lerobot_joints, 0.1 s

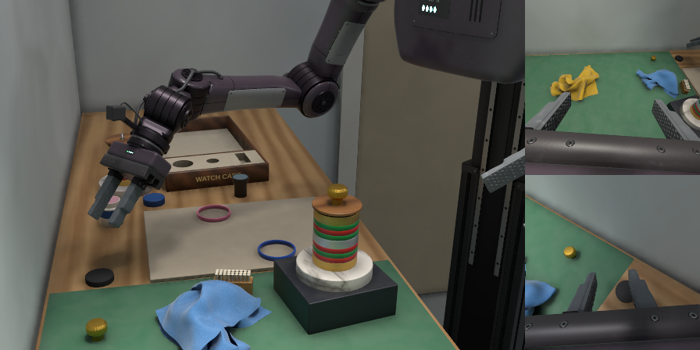R joints 6 21 5 93 -41 -42 -147, 612 -282 125, 70 17 -69, 22 -98 -2, 42. L joints -20 47 43 122 -74 2 -123, 458 332 322, 67 -51 -54, -61 -79 -1, 110. Torso joints 821. Base. Camera 1018 642 587, -57 -73 -37, -79 62 0
{"right_j1.pos": 5.8, "right_j2.pos": 21.0, "right_j3.pos": 5.1, "right_j4.pos": 92.7, "right_j5.pos": -40.9, "right_j6.pos": -42.2, "right_j7.pos": -147.0, "right_grip.pos": 38, "left_j1.pos": -19.6, "left_j2.pos": 46.9, "left_j3.pos": 43.5, "left_j4.pos": 122.3, "left_j5.pos": -74.0, "left_j6.pos": 2.2, "left_j7.pos": -122.6, "left_grip.pos": 100, "t1.pos": 820.9, "forward.pos": 0.0, "left.pos": 0.0, "turn_left.pos": 0.0}

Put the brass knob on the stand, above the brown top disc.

{"right_j1.pos": 13.6, "right_j2.pos": 19.4, "right_j3.pos": -0.2, "right_j4.pos": 84.5, "right_j5.pos": -42.7, "right_j6.pos": -39.4, "right_j7.pos": -151.2, "right_grip.pos": 38, "left_j1.pos": -19.6, "left_j2.pos": 46.9, "left_j3.pos": 43.5, "left_j4.pos": 122.3, "left_j5.pos": -74.0, "left_j6.pos": 2.2, "left_j7.pos": -122.6, "left_grip.pos": 100, "t1.pos": 821.4, "forward.pos": -0.1, "left.pos": -0.1, "turn_left.pos": 0.0}
